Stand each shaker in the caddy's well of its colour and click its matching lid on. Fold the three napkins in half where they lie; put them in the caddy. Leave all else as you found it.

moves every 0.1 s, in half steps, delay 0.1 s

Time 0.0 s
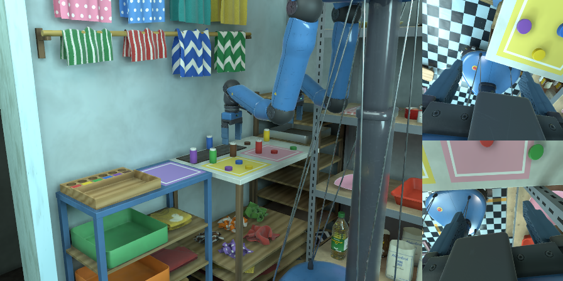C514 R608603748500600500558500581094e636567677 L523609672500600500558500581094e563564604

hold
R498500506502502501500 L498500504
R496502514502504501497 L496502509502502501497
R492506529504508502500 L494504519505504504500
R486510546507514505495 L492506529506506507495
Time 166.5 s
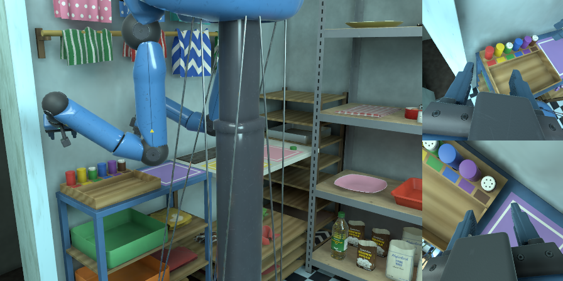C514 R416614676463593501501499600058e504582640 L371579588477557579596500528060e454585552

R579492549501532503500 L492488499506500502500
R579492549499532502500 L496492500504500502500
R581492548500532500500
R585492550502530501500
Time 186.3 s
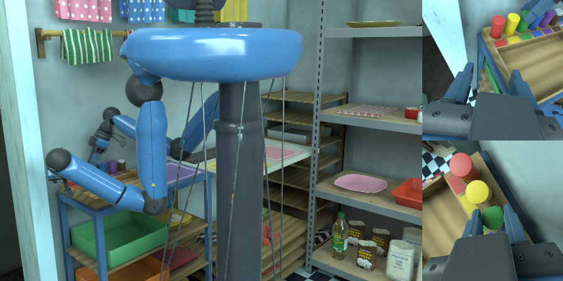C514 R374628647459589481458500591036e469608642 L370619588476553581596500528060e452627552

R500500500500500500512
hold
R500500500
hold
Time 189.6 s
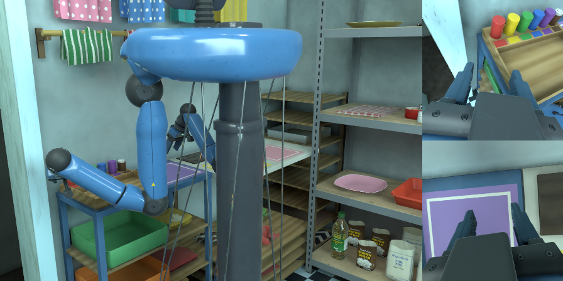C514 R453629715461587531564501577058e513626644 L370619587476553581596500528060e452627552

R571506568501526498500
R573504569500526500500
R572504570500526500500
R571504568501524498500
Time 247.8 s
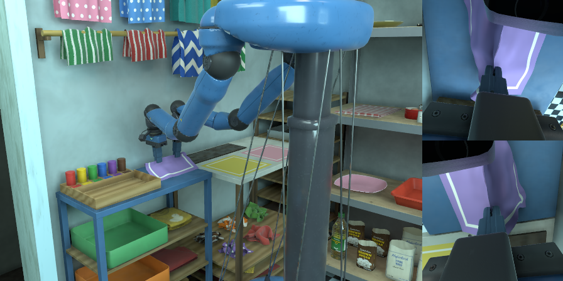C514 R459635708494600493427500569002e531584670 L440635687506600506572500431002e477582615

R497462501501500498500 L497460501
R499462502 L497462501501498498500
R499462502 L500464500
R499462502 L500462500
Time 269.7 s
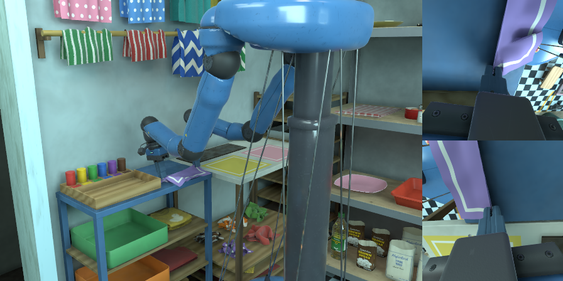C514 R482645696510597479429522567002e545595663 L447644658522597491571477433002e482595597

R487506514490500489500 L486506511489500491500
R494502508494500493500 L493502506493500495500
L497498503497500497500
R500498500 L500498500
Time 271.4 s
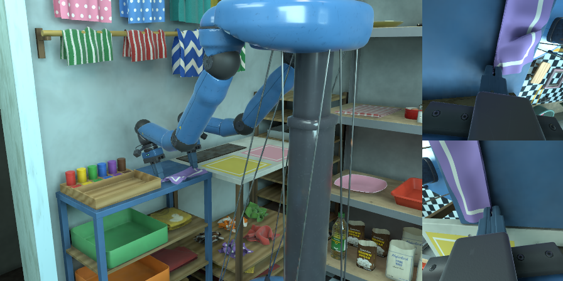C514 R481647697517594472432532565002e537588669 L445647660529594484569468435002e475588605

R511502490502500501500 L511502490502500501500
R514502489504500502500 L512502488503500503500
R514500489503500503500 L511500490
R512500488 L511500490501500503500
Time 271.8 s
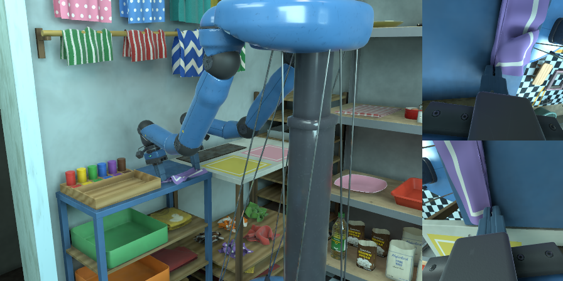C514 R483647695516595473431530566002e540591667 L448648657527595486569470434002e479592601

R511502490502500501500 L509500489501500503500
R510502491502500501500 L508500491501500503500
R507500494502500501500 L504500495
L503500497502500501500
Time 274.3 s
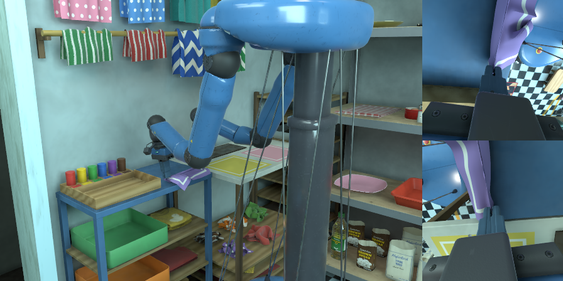C514 R489641689502599486428511568002e552600657 L453641652514599499572489432002e488600590

R520464485518500519500 L519464482516500518500
R518464484518500519500 L518464484518500519500
R515466485520500520500 L515464485519500521500
R517468486520500520500 L515468485519500521500
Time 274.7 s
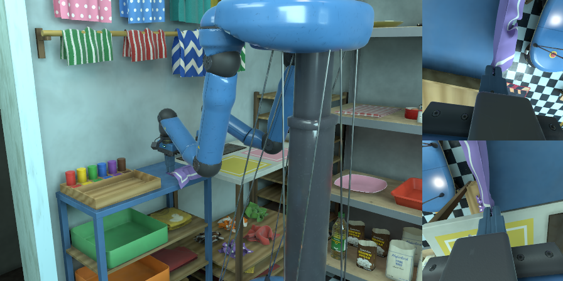C514 R493633686487599500428490568002e563604649 L457633648499599513573510432002e496604579

R518470484519500521500 L516472483519500521500
R521474481519500521500 L521474481520500520500
R523478477519500521500 L523476477520500520500
R522484479521500522500 L522484479519500521500
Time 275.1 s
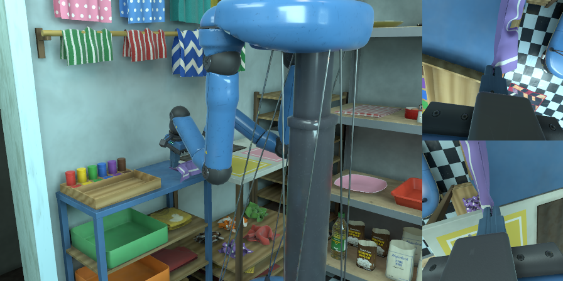C514 R497627682471595515431468565002e576607642 L462626645483595528569531435002e504607567

R518494484520500520500 L516496483517500521500
R511518490508500508500 L509518489508500508500
R504540495495500496500 L504540495495500496500
R496548505491500490500 L496548505491500490500
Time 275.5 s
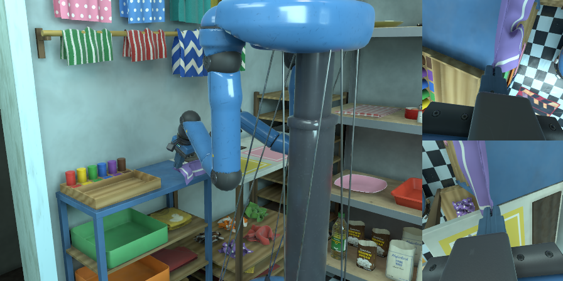C514 R501628678462589524435456562002e590607635 L465628641475590536566543438002e511607554

R488546512490500489500 L489544510490500489500
R485536515483500484500 L483536514483500484500
R484526517479500478500 L482528516479500478500
R478520521478500475500 L478520521478500475500
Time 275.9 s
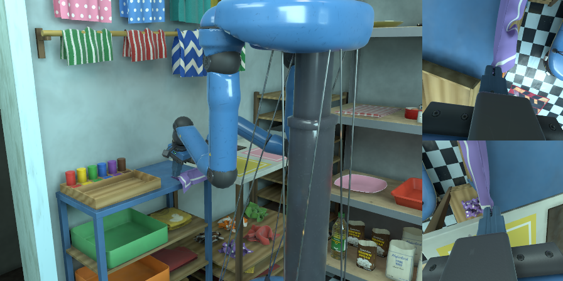C514 R498637681472595513431470566002e584607638 L462637644485595526570529434002e508607560

R474518524478500475500 L475518522475500476500
R476516525478500475500 L474518524477500477500
R476516525478500475500 L474516524479500478500
R474516524479500478500 L475516522479500478500
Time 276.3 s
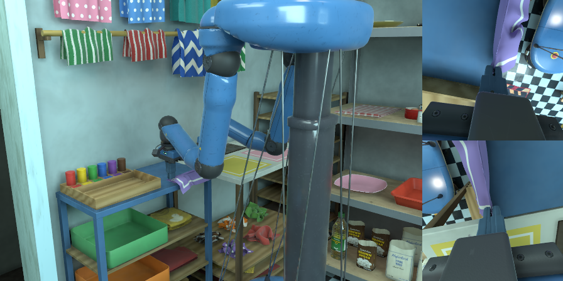C514 R492642686491600496427496569002e566605648 L457642649503600509573504431002e498605577

R474516524480500480500 L474516524479500478500
R477514523482500481500 L475516522482500481500
R480512520484500482500 L479512517485500485500
R487508514490500489500 L486508511490500489500
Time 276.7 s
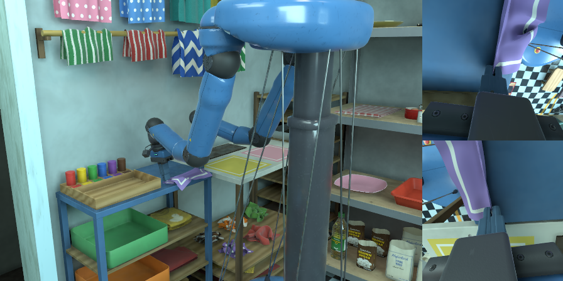C514 R487645691507598481428518568002e551599658 L452645654519598494571482432002e487599591

R492504508494500493500 L492504508493500495500
L497500503496500498500
hold
hold
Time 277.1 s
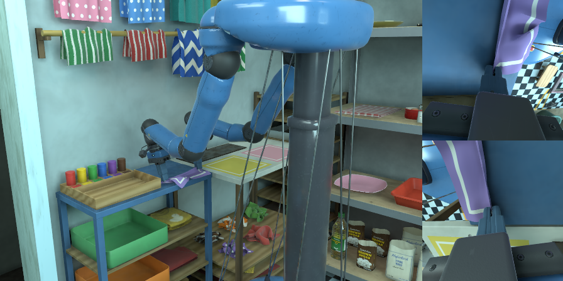C514 R485646692511597477429524567002e545596662 L450646655524597489570475433002e482595597

hold
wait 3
R502500501500500500515 L501500498500500500514
R502500501500500500512 L501500498500500500512
hold
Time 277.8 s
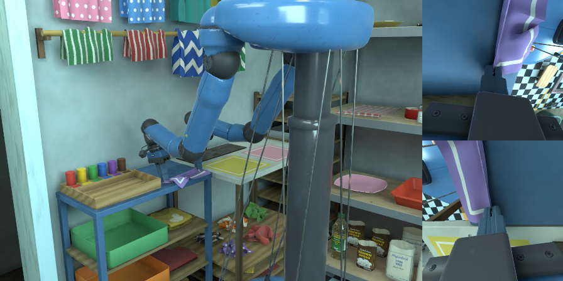C514 R485646692511597477429524567002e546596662 L450646655523597489571476433002e483595597

hold
hold
hold
R498498499500500500506 L500498500500500500506
hold
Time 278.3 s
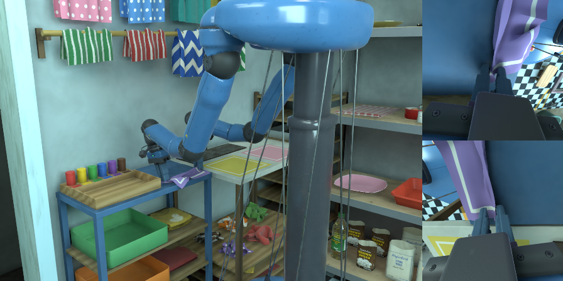C514 R486646693511597477429524567014e546596662 L450646655523597489571476433014e483595596

hold
hold
hold
hold
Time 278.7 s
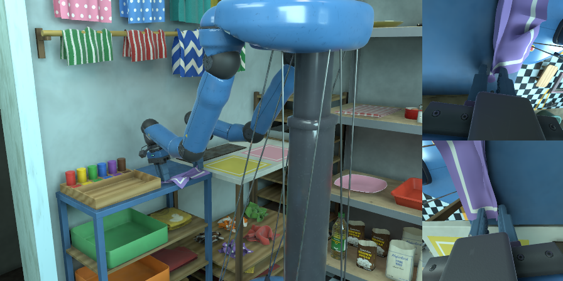C514 R485646693511597477429524567020e546596662 L450646655523597489571476433020e483595597

R502500501502500501500 L500500500502500501500
R503498499503500503500 L503500499503500503500
R503492497508500508508 L503494497508500508508
R503482497512500512500 L504484495512500512500
R504474495517500516500 L507474494516500518500
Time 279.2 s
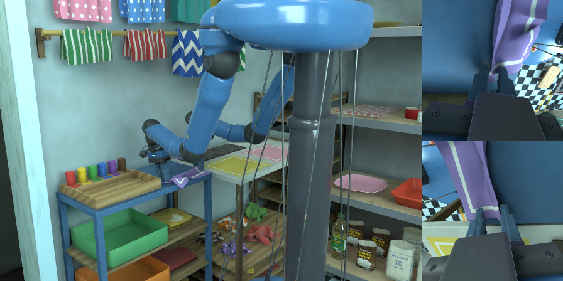C514 R486646692508598480429520567028e548597661 L450646655521598492571480433020e484597594

R505466493522500520500 L507466494519500521500
R510466491524500521508 L509464493520500524513
R515470487522500520500 L517468492520500524500
R515478485522500520500 L522478490518500523500
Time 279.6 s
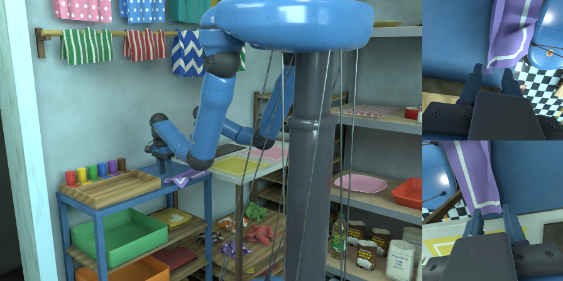C514 R487639691494600496427499569036e557602654 L452639654505600506573501431036e491602586

R515490487524500521500 L521490492520500524500
R517498486524500521500 L521496492520498524500
R519500482522500520500 L526500490520498524500
R521500481522500520500 L529500489520500524500
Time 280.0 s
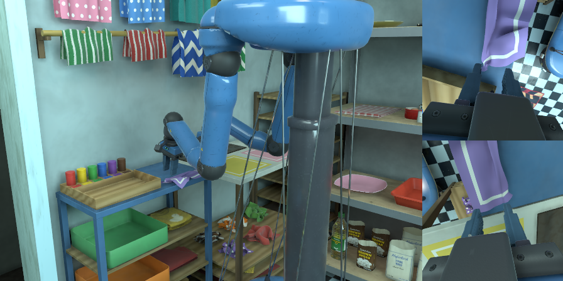C514 R491636688478597513430475566036e570606645 L456636652486597521571524434036e501606574

R522500479524502521500 L529500489520500524500
R521500481523502523500 L529500489520500524500
R520502485523500523500 L526502490520500524500
R520506485524500521500 L527506492520498524500
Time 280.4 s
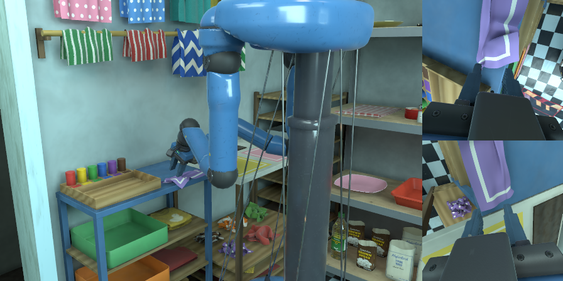C514 R495636684463588529436453561036e588607636 L463636649469588535564547440036e510607557

R521514481522502520500 L532514492520498524500
R522520479522502520500 L532520492520498524500
R521522481524502521500 L532522492520498524500
R520522485522502520500 L530522496518498523500
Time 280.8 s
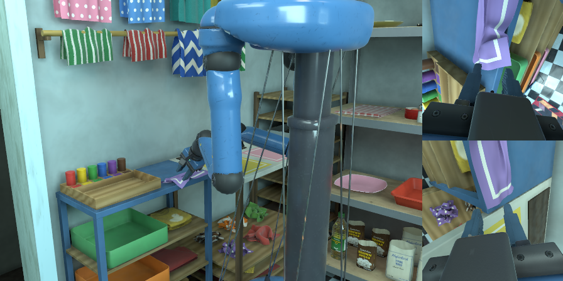C514 R500639680450575544446433551036e606604632 L470639647453574547554567449036e512605542

R516522487518502519500 L526522496515498520500
R511518490515500515500 L520518498513500515500
R508510492511500509500 L513510499509500508500
R504504495 L507504499505500504500
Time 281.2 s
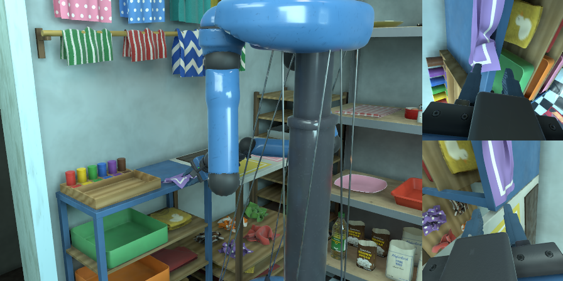C514 R504643677441560555457420541036e617600633 L476643647442560555544580459036e508604534

hold
R501500498500500500500
R500500500 L500500500500500500500
L500500500
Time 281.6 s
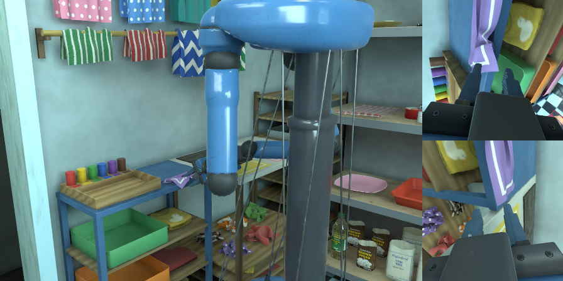C514 R504644676440557556458418539036e618600634 L476644646441558556542582461036e507603534

R500500500
R499502502500500500506 L498502499502500501516
R496504505 L497504501503500503500
R492506508 L494510504506500507500
R487510514 L488516508510500513500
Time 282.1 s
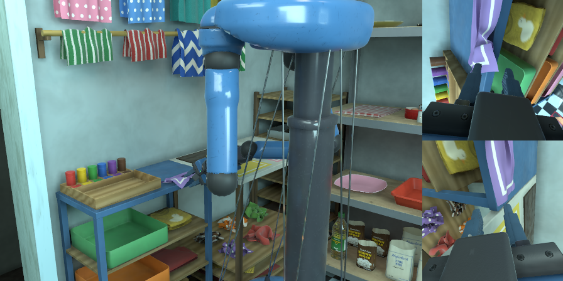C514 R504644676440557556458418539036e618600634 L476644646440556557541583462036e507603533

R484514517 L485520509513500515500
R484514517 L487520510515500515500
R484514517 L487518510513500515500
R484514517 L485514513510500511500
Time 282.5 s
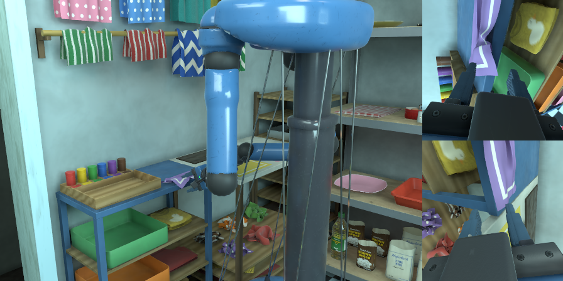C514 R501647680440557556458418539042e613602633 L473648648435544562532590470052e507604535

R484514517 L479508517508500508500
R484514517 L479502519506500507500
R485512515 L482498516
R489508510 L487498510
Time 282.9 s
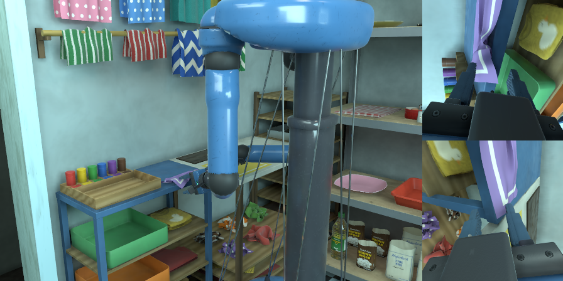C514 R497650684440557556458418539042e608603632 L469650652432535564525594476052e508605538

R496506505 L496494505502500501496
R500508500 L502488501
R501508498 L504484495500500500490
R500508500 L504484495
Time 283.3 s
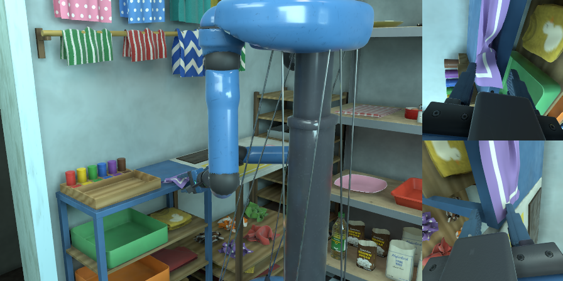C514 R495652685440557556458418539042e606604632 L468649653432534565525594477052e509605539

R500506500 L504484495500500500493
L503484497
R503502499500500500494 L501484498500500500494
R503498497 L499484502
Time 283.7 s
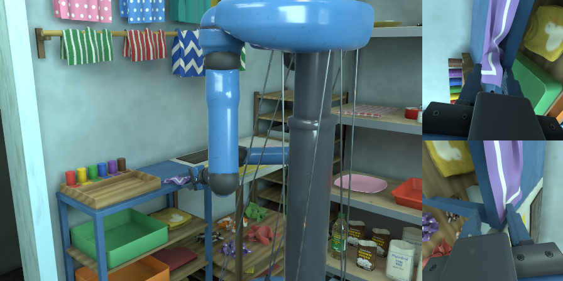C514 R495653685440557556458418539042e606604632 L469646652432534564525594477036e509604537

R503496497500500500488 L496490505500500500496
R504498495 L492494508
R506500496499500497494 L492498509500500500496
R505500498 L490502509
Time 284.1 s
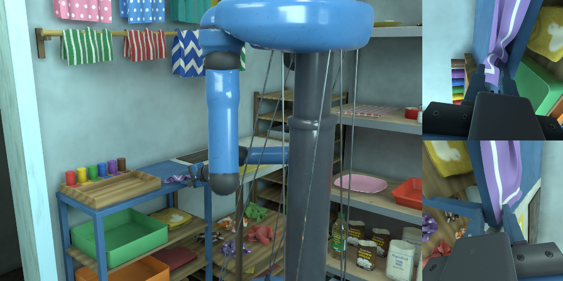C514 R496652685440556557459417539031e607604632 L468643653432534565525594477026e509605538

R505500498498502499493 L491504507500500500493
R504498495 L495506507
R506500496499500497494 L498506504500500500494
R505498498 L500506500
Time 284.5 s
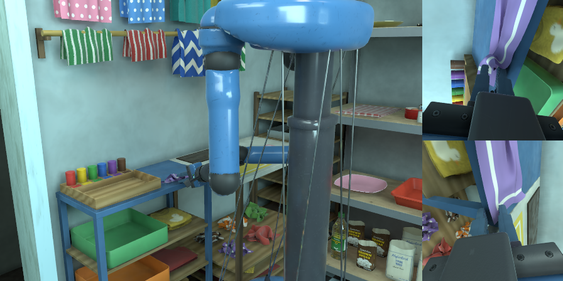C514 R496651684440557557459418539021e608604632 L466644655432534565525594477015e510605539

R505500498499500497494 L501506498500500500495
R503498497 L503506497
R503500497498500499496 L503506497
R503498497
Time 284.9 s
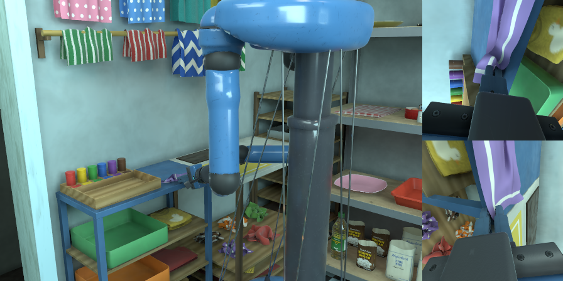C514 R497650684440557557458418539011e608603632 L466646655432534565525594477002e509605540

R503500497
R503498499499500497495
R502496501
hold
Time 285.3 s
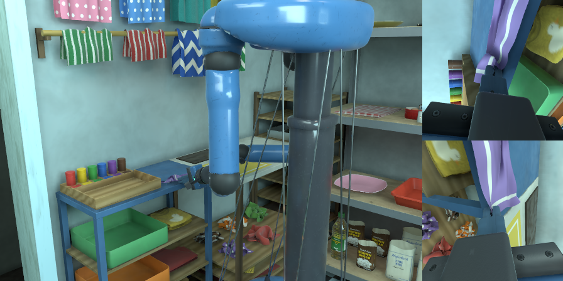C514 R497649683440557556459418539002e609603632 L466646655432534565525594477002e509605539

R501502498500500500500
hold
hold
hold
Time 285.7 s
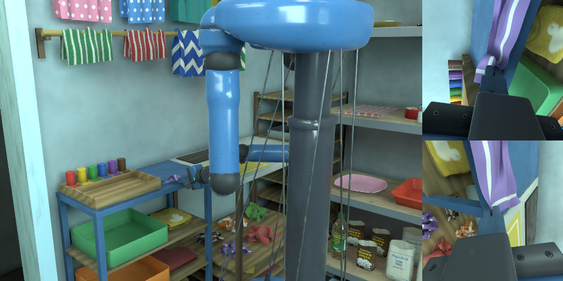C514 R497649683440557556459418539002e609603632 L466646655432534565525594477002e509605539

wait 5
R500496500 L498496499498500499500
R500490500 L498490499495500496500
R497478501 L497482497492500492500
R497468503 L496474494490500489500
